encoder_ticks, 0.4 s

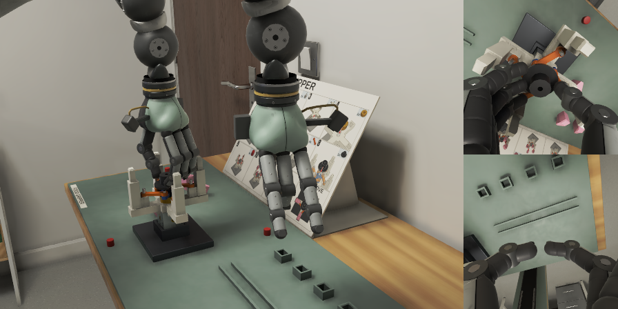R joints 122 48 -125 110 -73 16 -107, 501 -288 183, 0 0 -100, -26 -97 0, 8, tips 0 -13 129, 23 103 129, 0 12 131, -23 101 130. L joints 109 11 -109 111 -70 12 129, 430 1 149, 0 0 -100, -49 87 0, 33, tips 0 26 145, 23 -24 147, 0 -25 146, -23 -24 147. Torso joints 781. Base. Camera 172 -856 479, 40 86 -32, 90 -43 -4
3434,2592,624,3303,1217,2229,834,8,0,-13,129,23,103,129,0,12,131,-23,101,130,3289,2170,811,3310,1256,2187,3510,33,0,26,145,23,-24,147,0,-25,146,-23,-24,147,781,0,0,2048

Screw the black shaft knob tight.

3435,2592,624,3303,1217,2229,834,8,0,-13,129,23,103,129,0,12,131,-23,103,130,3263,2178,837,3311,1226,2168,3903,23,0,20,145,23,-19,147,0,-21,146,-23,-19,147,780,0,0,2048
